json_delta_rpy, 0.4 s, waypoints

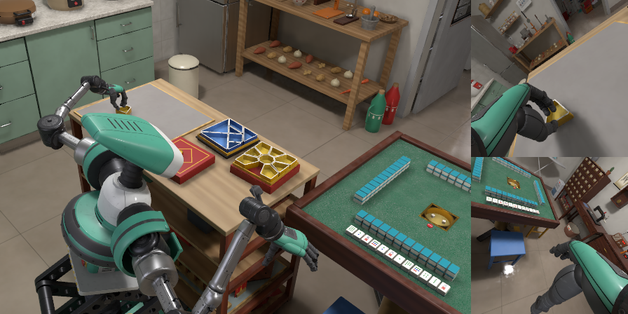R 393 -458 259, 1 1 -100, 94 -33 0, 96, tips 15 -12 123, 21 106 124, 4 106 125, -13 107 122, -28 104 102. L 259 790 66, 16 8 -98, -84 -51 -18, 14, tips 15 -32 124, 23 -61 125, 6 -61 125, -10 -40 66, -22 -39 59. Base. Camera -144 -1143 1194, 38 72 -58, 90 -43 6

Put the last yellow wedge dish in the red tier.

{"right": {"position": {"x": 0.3, "y": -0.3, "z": -0.3}, "thumb": {"thumb_x": -0.1, "thumb_y": 0.0, "thumb_z": 0.0}}, "left": {"position": {"x": -0.2, "y": -0.5, "z": -27.7}, "rotation": {"roll": 0.3, "pitch": 0.1, "yaw": 0.1}, "thumb": {"thumb_x": 0.0, "thumb_y": -0.1, "thumb_z": 0.0}, "index": {"index_x": 0.0, "index_y": 0.4, "index_z": 0.1}, "middle": {"middle_x": 0.0, "middle_y": 0.7, "middle_z": 0.0}, "ring": {"ring_x": 0.0, "ring_y": 0.0, "ring_z": 0.1}, "little": {"little_x": 0.0, "little_y": -0.1, "little_z": -0.3}}, "base": {"forward": 0.0, "left": -0.2, "turn_left": 0.0}}
